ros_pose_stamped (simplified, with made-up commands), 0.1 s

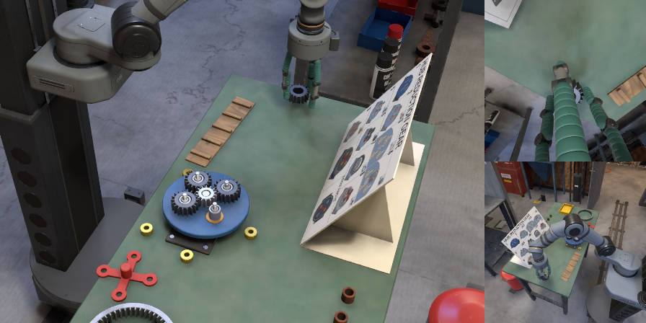R 564 178 50, 1 1 -100, -17 -99 -1, 66. Base. Camera 854 -1175 1135, -22 68 -70, 94 34 3
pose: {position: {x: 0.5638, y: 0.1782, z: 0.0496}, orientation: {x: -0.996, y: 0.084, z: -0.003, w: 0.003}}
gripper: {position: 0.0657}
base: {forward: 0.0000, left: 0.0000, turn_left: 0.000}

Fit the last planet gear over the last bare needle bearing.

pose: {position: {x: 0.5584, y: 0.1352, z: 0.0665}, orientation: {x: -0.996, y: 0.085, z: -0.001, w: 0.003}}
gripper: {position: 0.0592}
base: {forward: 0.0001, left: -0.0001, turn_left: 0.000}
